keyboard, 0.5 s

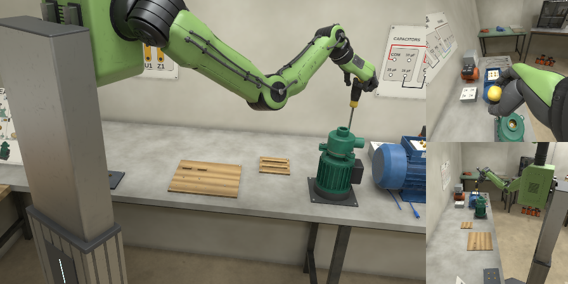R 478 383 1166, 19 83 53, 89 8 -45, 41, tips 15 19 124, 24 74 125, 6 75 125, -10 40 65. Base. Camera 767, 1 46 89, 100 -2 0

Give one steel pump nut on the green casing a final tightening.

> d1 r1 w1 k6 q4 j3
